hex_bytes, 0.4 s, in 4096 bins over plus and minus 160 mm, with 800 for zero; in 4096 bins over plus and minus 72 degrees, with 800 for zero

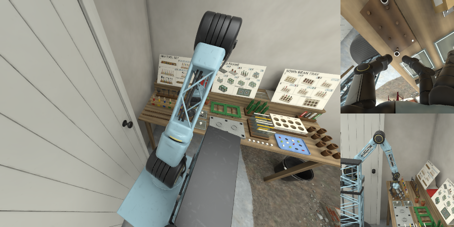R 179 806 620, 0 100 0, 83 0 56, 25, tips 0 -25 176, 30 125 157, 0 23 178, -30 124 157. Base. Head -63 49. Camera 873, 0 75 66, 100 0 0

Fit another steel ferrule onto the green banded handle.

7FB7F78318008037FFD5F800800800800800800800800800800800800800800800800800
